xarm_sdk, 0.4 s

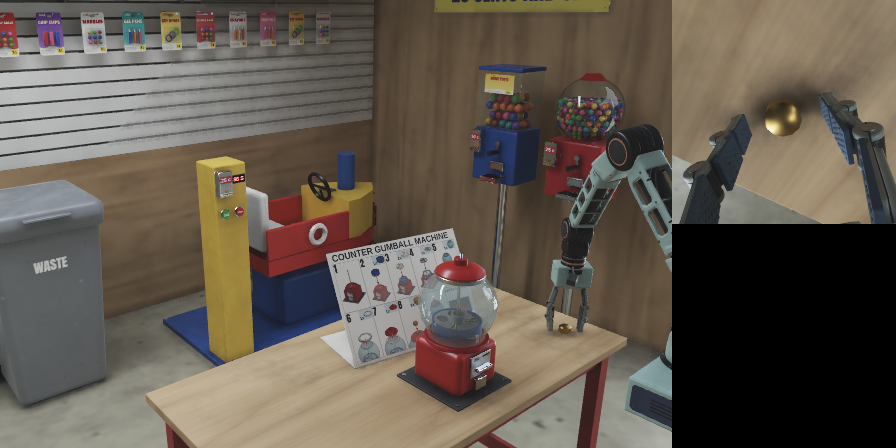R 443 -179 767, 0 1 -100, 69 72 1, 70. Base. Camera -413 1361 1604, 73 -60 -31, -64 -77 0
arm.set_servo_cartesian([442.9, -179.5, 767.3, 179.6, 0.0, 136.4])
arm.set_gripper_position(433)
base.move(0.0, 0.0, 0.0)

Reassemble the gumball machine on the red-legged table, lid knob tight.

arm.set_servo_cartesian([443.1, -179.5, 767.0, 179.5, 0.1, 136.4])
arm.set_gripper_position(187)
base.move(0.0, 0.2, 0.0)
